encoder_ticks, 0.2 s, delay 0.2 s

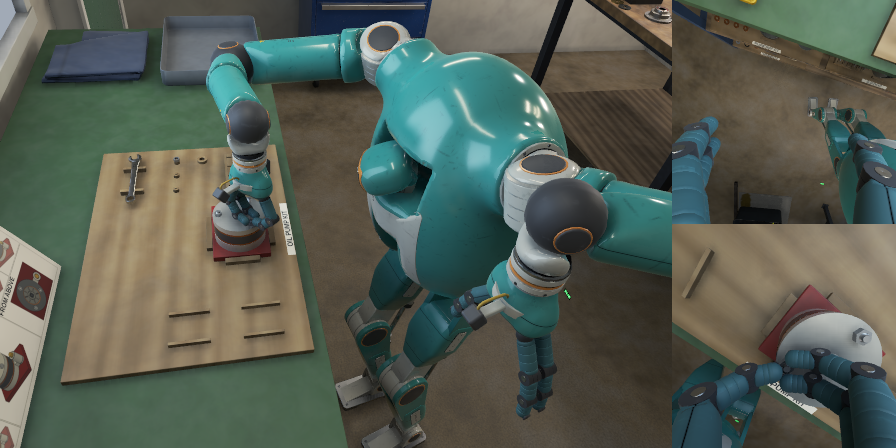R joints 78 49 -57 119 84 -100 146, 379 -102 89, 0 1 -100, 46 -89 0, 0, tips 0 -10 129, 12 9 132, -12 3 129. L joints 95 128 -61 134 -57 96 -59, 233 399 265, 1 0 -100, 0 -100 0, 126, tips 0 75 145, 12 -74 147, -12 -74 147. Torso joints 471. Base. Camera 602 619 822, -36 -62 -69, -90 43 7
2933,2600,1405,3401,2999,909,3713,0,0,-10,129,12,9,132,-12,3,129,3127,3510,1356,3567,1396,3145,1382,126,0,75,145,12,-74,147,-12,-74,147,471,0,0,2048

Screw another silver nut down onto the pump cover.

2932,2600,1405,3400,2999,909,3709,20,0,-21,131,12,18,131,-12,19,130,3127,3509,1355,3567,1396,3144,1381,126,0,75,145,12,-74,147,-12,-74,147,471,0,0,2048
